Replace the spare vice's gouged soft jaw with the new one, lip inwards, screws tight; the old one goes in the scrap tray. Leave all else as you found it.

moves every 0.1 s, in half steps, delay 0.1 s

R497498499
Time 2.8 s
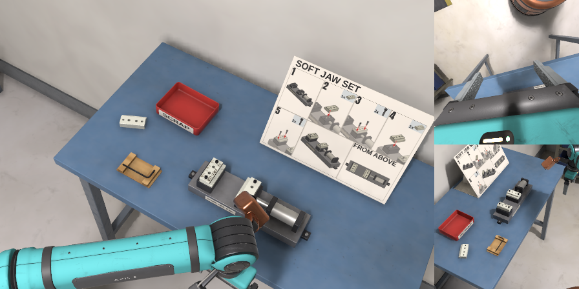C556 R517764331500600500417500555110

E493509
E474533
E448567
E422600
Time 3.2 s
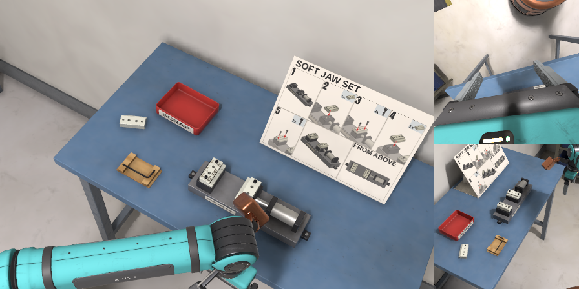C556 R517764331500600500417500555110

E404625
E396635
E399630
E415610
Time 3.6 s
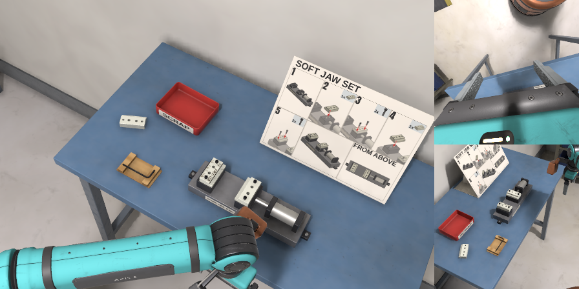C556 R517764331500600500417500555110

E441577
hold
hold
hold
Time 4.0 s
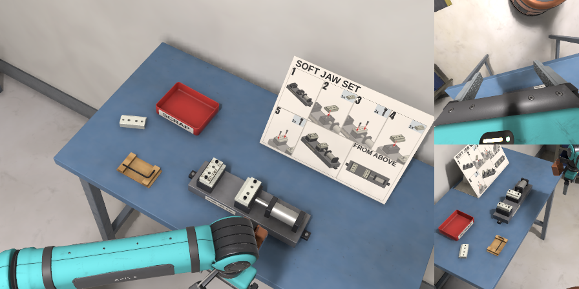C556 R517764331500600500417500555110

hold
hold
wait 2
R497492507500500500460
R497486517500500500460
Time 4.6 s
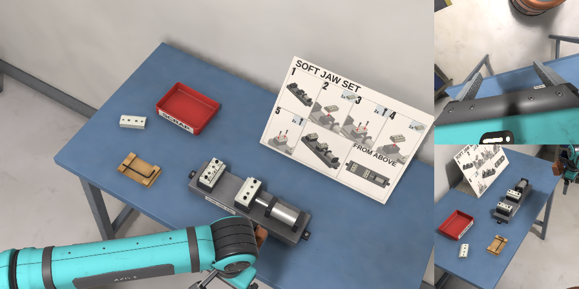C556 R517764331500600500417500555098

R496484537500502500460
R494484559500502500460
R493486587500504500466
R494488608502504499500
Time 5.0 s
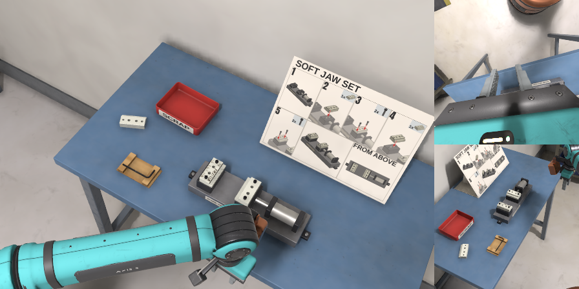C556 R517762340499600500417500556024

R494490625502506499500
R494492631502506499500
R494496637500506500500
R492498636500506500500
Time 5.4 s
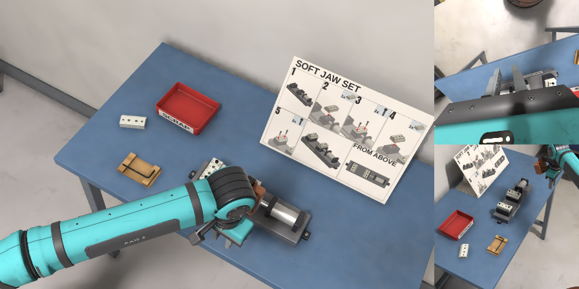C556 R516761361500600499419500559024

R492500638502508499500
R493502638502508499500
R493504636503508500500
R493508637503506500500
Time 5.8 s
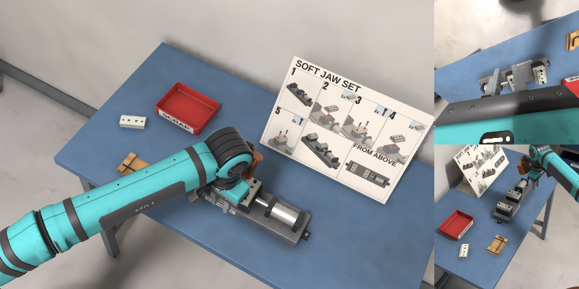C556 R515762384500600499422501562024

R494512636503506500500
R492516636502506499500
R492524634500506500500
R492534630500506500500
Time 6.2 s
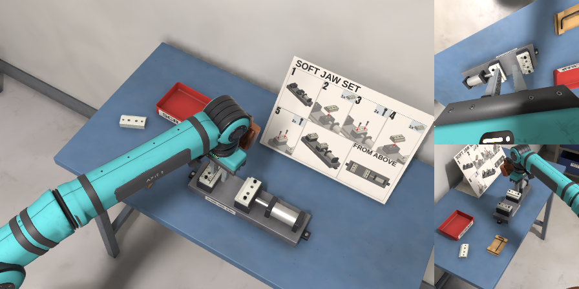C556 R515764406500600499424501565024

R494552619501506502500
R495566603503506500500
R496574573503506500500
R495574548
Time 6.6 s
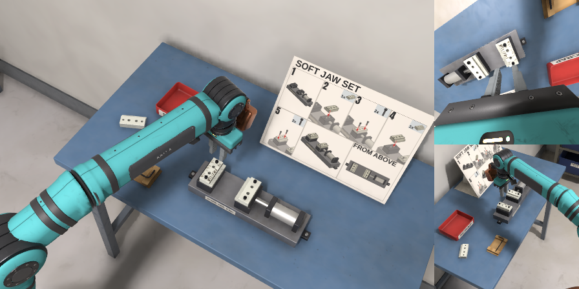C556 R514775424500600500426500568024

R496558522
R495540510501502499500
R497520503
R497508500
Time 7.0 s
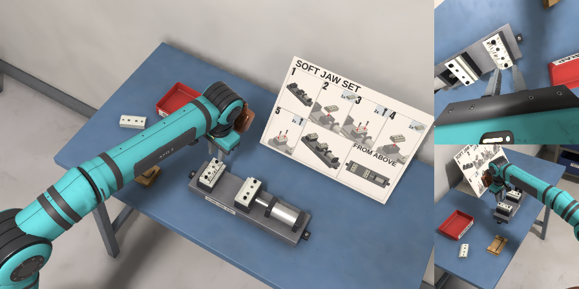C556 R514783427500600500427500569024

R499502499500500500500
hold
hold
hold
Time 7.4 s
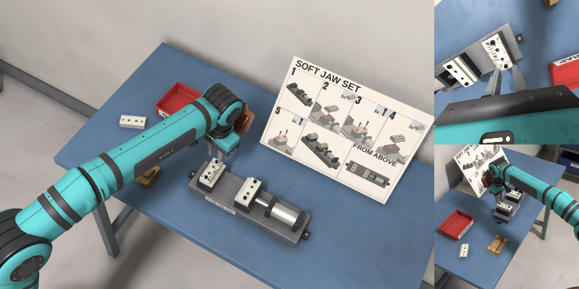C556 R514783427500600500427500569024

hold
hold
hold
hold
R497496500
R496494498
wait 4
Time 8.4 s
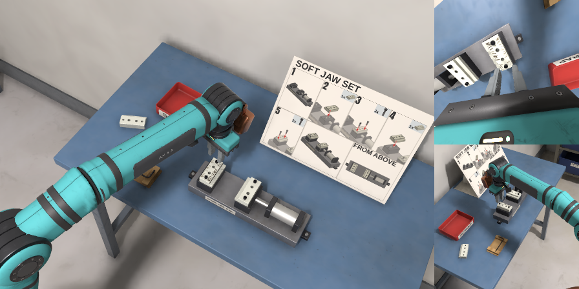C556 R514783427500600500427500569024

R499504499
R500514500
R500524500
R501530499
R499528499
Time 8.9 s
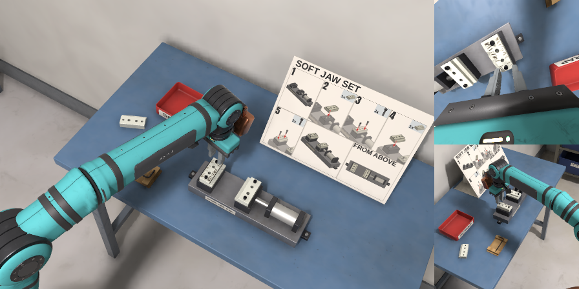C556 R514787427500600500427500569024

R499522499
hold
hold
hold
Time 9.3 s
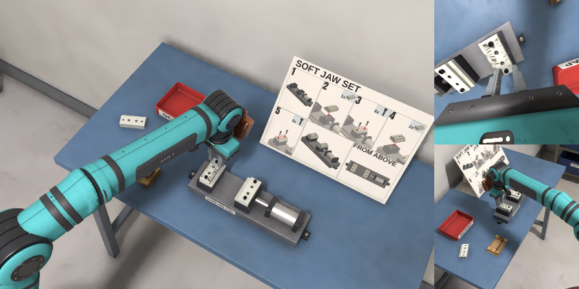C556 R514790427500600500427500569024

hold
R499498499500500500476
hold
hold
hold
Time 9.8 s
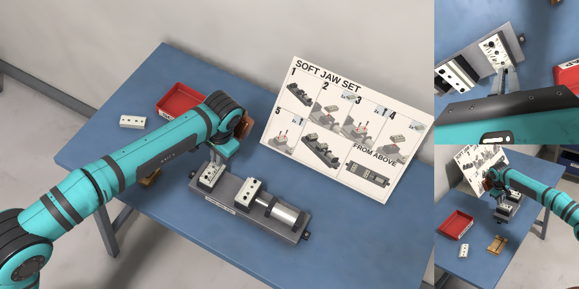C556 R514790427500600500427500569008

R497498500500492500500
R497498500500476500500
R497498500500454500500
R497498500500432500500
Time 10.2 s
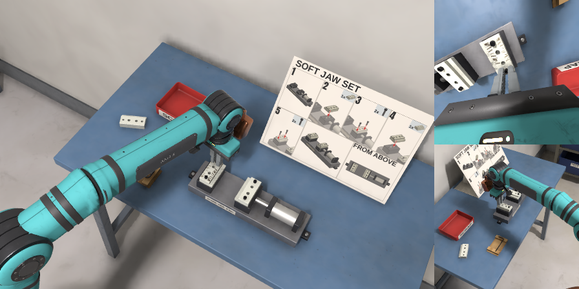C556 R515790427500600500420500560008

R497498500500426500500
R497498499500432500500
R496498500500452500500
hold
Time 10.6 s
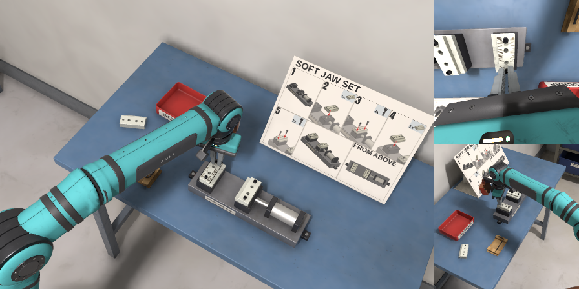C556 R515790427500600500403500526008

R496498501500490500500
hold
hold
hold
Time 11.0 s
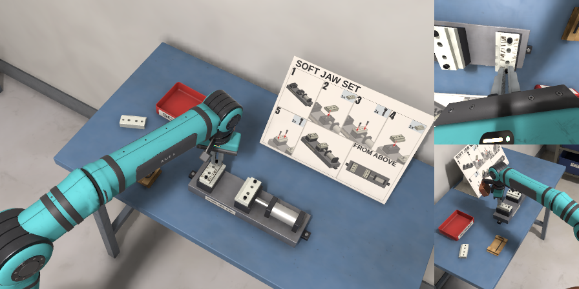C556 R515790427500600500402500521008

R496498501502500500515
R496498501502500500505
hold
hold
R502496498
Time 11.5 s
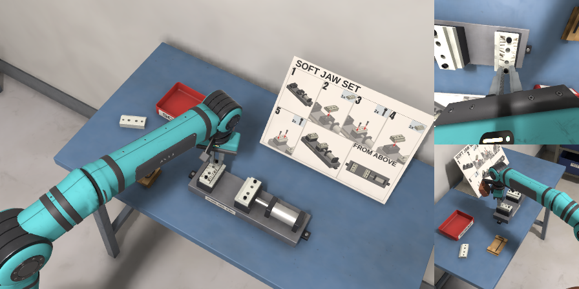C556 R514790427500600500402500521013

R505496497
R508496488
R501498477
R490498473
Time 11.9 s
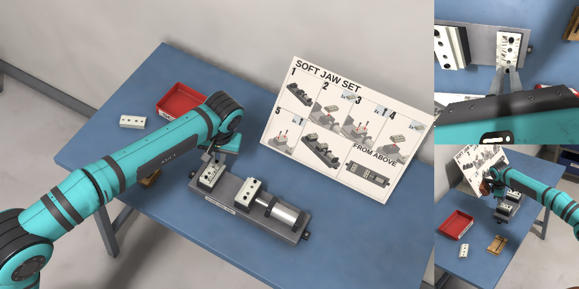C556 R515790426500600501402500521013

R479498480
R480496504
R490496541
R507498552
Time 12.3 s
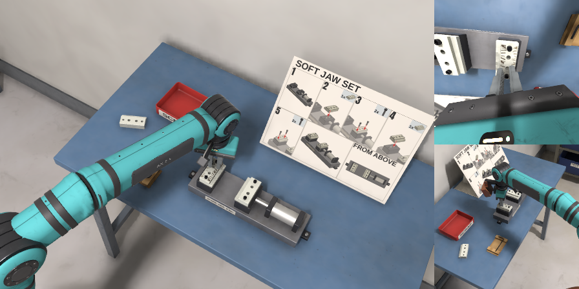C556 R513790425500600500402500521015

R520500543
R515498505
R504498460
R489496447
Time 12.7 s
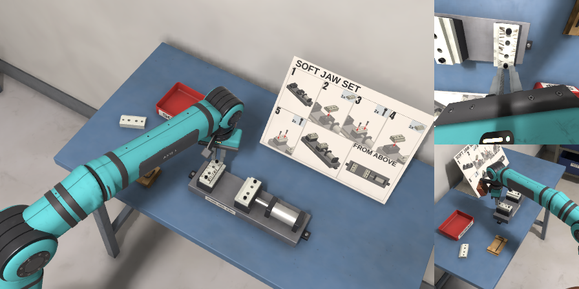C556 R516790429500600500402500521014

R475496458
R479496496
R490498539
R507498552
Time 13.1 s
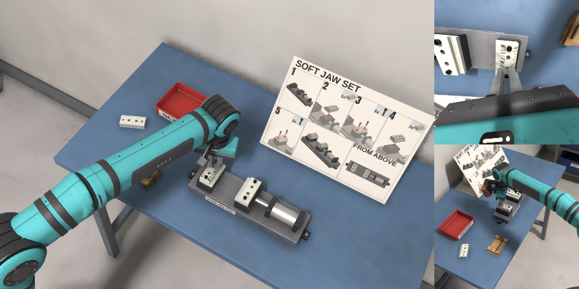C556 R513790425501600500402500521014

R518500543
R515500505
R504498462
R489494447
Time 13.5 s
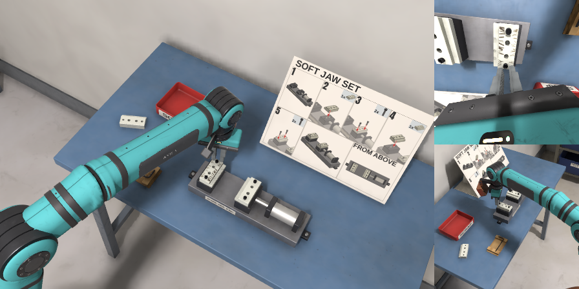C556 R516790429500600500402500521014

R475494460500500500500
R479496498
R490498539
R507500552
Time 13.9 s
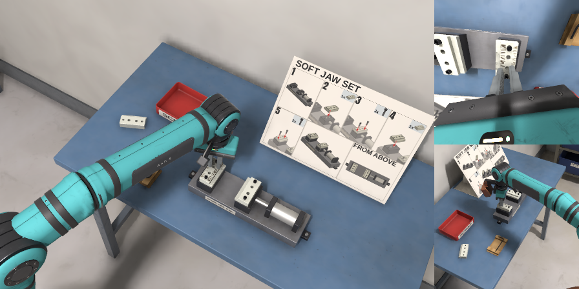C556 R513790425500600500402500521014

R518500543
R515500505
R504498462
R489494447
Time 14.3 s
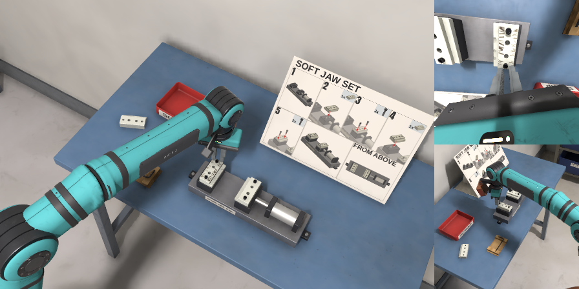C556 R516790429500600500402500521014

R475494458
R479496496
R490498539
R507500552
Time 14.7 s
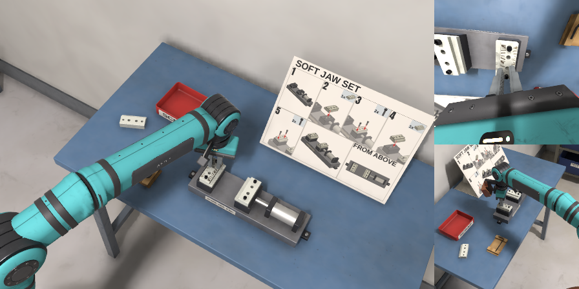C556 R513790425500600500402500521014

R518500545
R516498507
R504498462
R489494447
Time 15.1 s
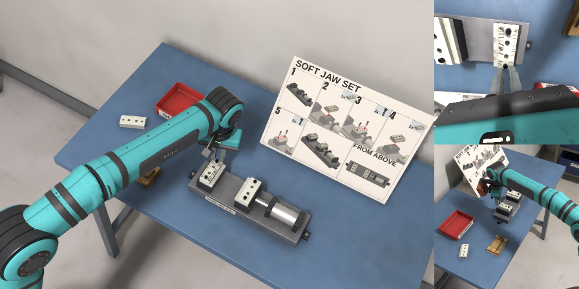C556 R516790429500600500402500521014

R475496460
R479498498
R490498539
R507498552
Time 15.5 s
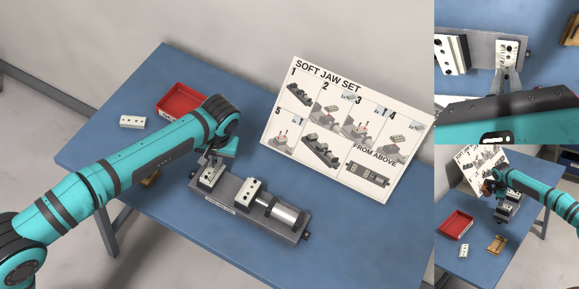C556 R513790425500600500402500521014

R518498543
R515498505
R504498462
R489496447
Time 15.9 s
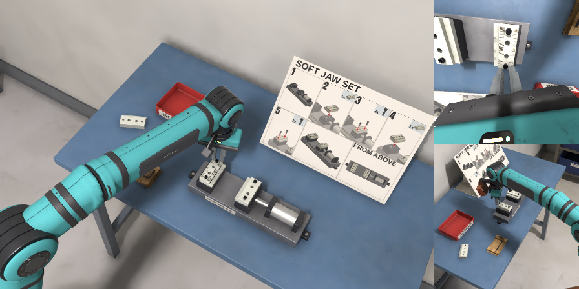C556 R516790429500600500402500521014

R475496460
R479498498
R490498539
R507498552
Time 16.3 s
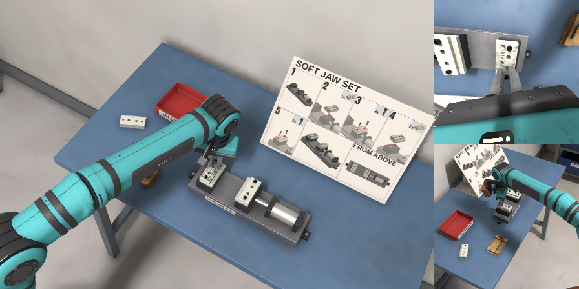C556 R513790425500600500402500521014

R518498543
R515498505
R504496460
R489496447
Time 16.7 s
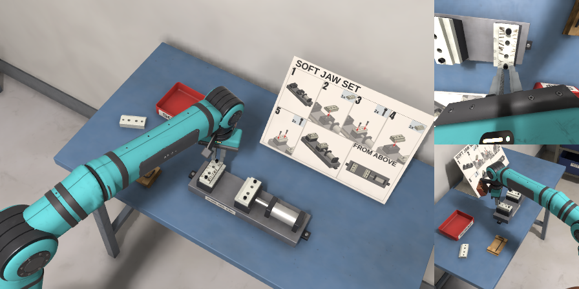C556 R516790429500600500402500521014

R476496462
R478498492
R486498519
R497498525
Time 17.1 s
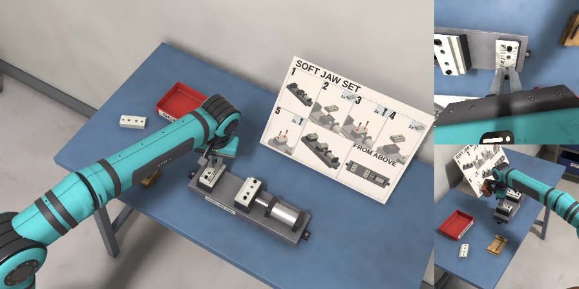C556 R513790424500600500402500521014

R507498521
R505498511
hold
hold
